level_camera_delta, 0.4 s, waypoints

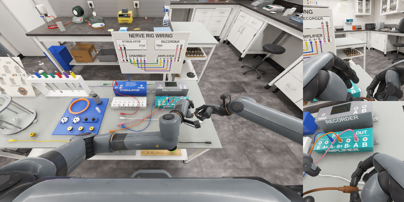R 259 534 298, -73 60 -33, 7 54 84, 0, tips 16 35 107, 25 55 109, 6 45 64, -14 42 57. L 208 465 299, 64 75 18, -6 27 -96, 28, tips 17 -25 124, 25 -69 125, 6 -69 125, -13 -40 67. Base. Head 0 52. Camera 663, 0 79 62, 100 0 0

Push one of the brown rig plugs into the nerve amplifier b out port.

R500500500500500500500t504510496i499490494m500500500r500499500 L521522498500500500501t500500500i500499500m500500500r500500500 B500500500
